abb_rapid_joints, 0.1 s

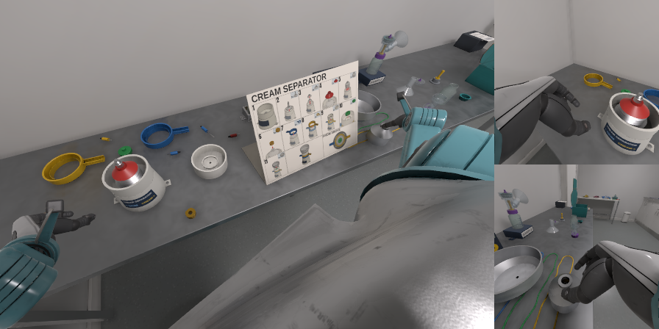R joints -4 27 68 86 8 -58 67, 208 -802 96, 55 -26 -80, -43 -90 0, 30, tips 15 16 124, 15 78 125, 6 43 74. L joints 53 44 -72 131 8 -92 132, 476 141 173, 43 -44 -79, -71 -70 0, 22, tips 15 -21 124, 15 -73 126, 6 -43 74. Torso joints 343. Base. Head -39 54. Camera 114 -46 589, 46 -37 -80, -62 -78 0
T_ROB_R: MoveAbsJ [-4.5,27.2,68.1,85.9,8.2,-57.6,66.7], vmax, fine, tool0;
T_ROB_R: g_MoveTo 29.6;
T_ROB_R: Set_thumb [15.3,15.9,124.1];
T_ROB_R: Set_index [15.1,77.7,125.1];
T_ROB_R: Set_middle [6.3,43.3,74.3];
T_ROB_L: MoveAbsJ [53.0,44.0,-72.0,131.2,8.0,-91.8,132.4], vmax, fine, tool0;
T_ROB_L: g_MoveTo 21.7;
T_ROB_L: Set_thumb [15.0,-21.3,124.5];
T_ROB_L: Set_index [15.2,-72.7,125.5];
T_ROB_L: Set_middle [6.5,-43.2,74.3];
Set_torso [342.6];
Set_base [0.0,0.0,0.0];
Set_head [-38.6,53.6];

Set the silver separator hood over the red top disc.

T_ROB_R: MoveAbsJ [-2.5,27.7,66.5,82.0,6.5,-54.6,67.3], vmax, fine, tool0;
T_ROB_R: g_MoveTo 29.7;
T_ROB_R: Set_thumb [15.4,16.2,124.1];
T_ROB_R: Set_index [15.1,77.3,125.1];
T_ROB_R: Set_middle [6.3,43.5,73.7];
T_ROB_L: g_MoveTo 21.9;
T_ROB_L: Set_thumb [14.4,-20.8,124.5];
T_ROB_L: Set_index [15.2,-72.4,125.5];
T_ROB_L: Set_middle [6.4,-43.3,74.5];
Set_base [0.0,-0.1,0.0];
